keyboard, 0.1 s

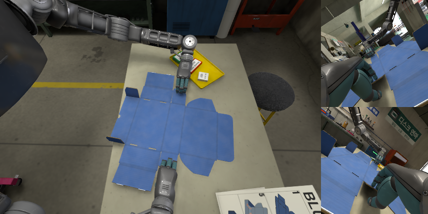R 7 630 79, 10 90 41, 19 -43 88, 29, tips 15 25 125, 21 69 125, 4 69 125, -12 70 121. L 84 631 471, -8 91 -42, 17 42 89, 31, tips 15 -24 125, 21 -69 126, 4 -70 125, -12 -70 122. Base. Camera 667, -2 87 50, 100 2 0

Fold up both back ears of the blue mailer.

R> d2 r3 w8 L> a1 r2 s8
